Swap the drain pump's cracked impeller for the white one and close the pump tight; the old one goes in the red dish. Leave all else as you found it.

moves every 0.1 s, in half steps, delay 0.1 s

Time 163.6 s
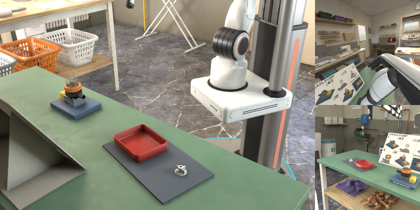C528 R463539503455570445413477543136t521485675i530648677m506649678r482650673l460647646e597519598

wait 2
Ri501500500m501500500r500485502l500497502
Ri503500500m502500500r501441491l502469509
Rm503500500r502416458l509424494
Ri503501500r503430424l510414454
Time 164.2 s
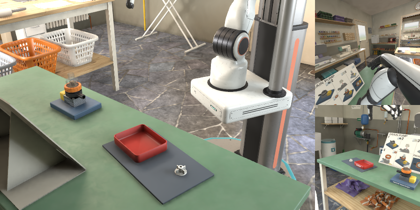C528 R463539503455570445413477543136t521485675i532648677m508649678r483589661l464609655e597519598

Rr501468434l506445436
Rr501494466l501486451
Rr501500492l501501482
Ri500499500r501500497l501502491
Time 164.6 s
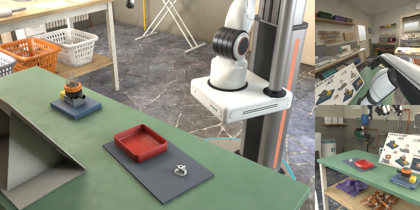C528 R463539503455570445413477543136t521484675i534648677m509649678r485557596l469555591e597519598

R491512503501506496500t500506502i500494501m500494500
R481530507504514489500t500511502i500489501m500488500
R464554508508524479500t500511501i500493499m500488500
R449574511511534472500t500511500m500488500
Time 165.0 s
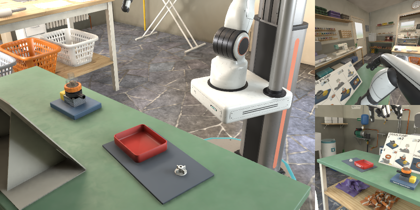C528 R459546505456575452416483551121t522495677i534635679m509638678r486557594l470556585e592517593

R441590514514542466500t500509499i500494498m500488500
R438592515514542466500t500511500i500489500m500488500
R439592513516542466500t500511500i500488500m500488500
R441588514516540468500t500512500i500487500m500488500
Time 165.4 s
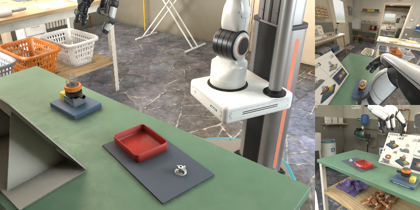C528 R447566509465590473433497574095t522507677i534625678m509624678r486557594l470556585e571513574

R445584514514538470500t500511500i500488500m500488500
R447580515511536472500t500510500i500495500m500495500
R447576515511536472500t500503500i500495500m500496500
R447570515513532474500t500503500i500496500m500498500
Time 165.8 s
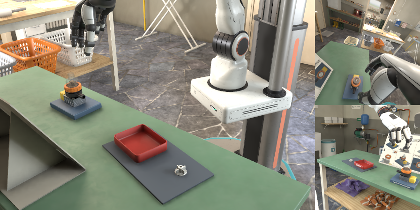C528 R437583512479597487453502588074t522519677i534615678m509614678r486557594l470556585e554516560

R449562515510530475500t500499500i500499500m500499500
R450552515510526479500t500508499i500497500m500496499r500501499l501500499
R454540516507522483500t500502500i500499500m500499500r500501500l501500500
R465526512504516487500t500506500i500496500m500497500r500500499l500500499
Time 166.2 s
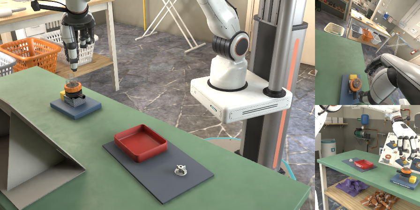C528 R425597516497600499476501597065t522523676i534611678m509610677r486557593l470556584e526532544

R480510509503508494500t500498500i500501500m500501500r500500501l500500501
Ri500501500
R502498502
hold
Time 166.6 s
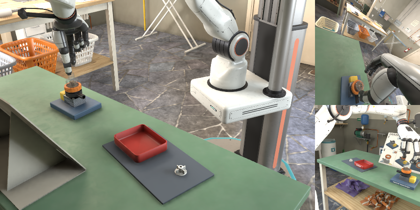C528 R423598517500600500480500598067t522522676i534611678m509611678r486557594l470556585e521537542

R502498502500500500500
hold
hold
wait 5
R504522501t500503500i500497500m500497500
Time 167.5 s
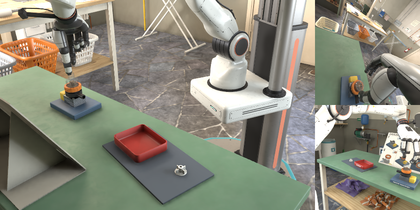C528 R423598517500600500480500598068t522522676i534611678m509611678r486557594l470556585e521537542

R504548499t500504500i500498500m500499500l500500499
R504562499t501515498i499493499m500494499r500500497l501500497
R504560501t500501500i500499500m500500501r499500500l501500500
R504554501t500510499i500494499m500494499r500500498l501500499
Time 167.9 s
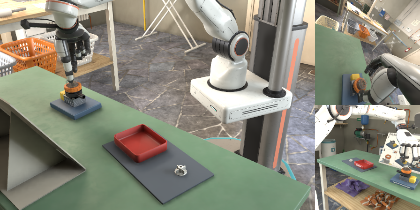C528 R424609516500600501480499598055t522531675i533606678m509607677r486557592l470556583e521537542

R502542500t499494501i501501500m500501500r500500502l500500501
R502520502i500501500
R501508504i500503501m500502501
hold
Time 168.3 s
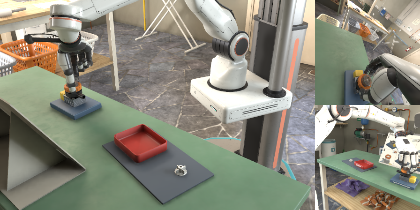C528 R424617516500600500480500598059t521527676i534606678m509607677r486557594l470556584e521537541

hold
hold
Rt500503500i500497500m500497500
R502498502500498500500t500505500i500494500m500495500
R502498502500492500500t500505500m500495500
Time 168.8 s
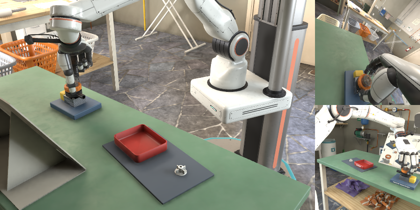C528 R424617516500600500480500598057t521527676i534606678m509605678r486557594l470556584e521537542

R502498502500482500500t500499500i500494500m500495500
R502498502500456500500t500499500i500499500m500495500
R502496502500430500500t500505499i500497499m500498499r500500499
R502496500498416502500t501518497i499493498m500495498r500501496l501500497
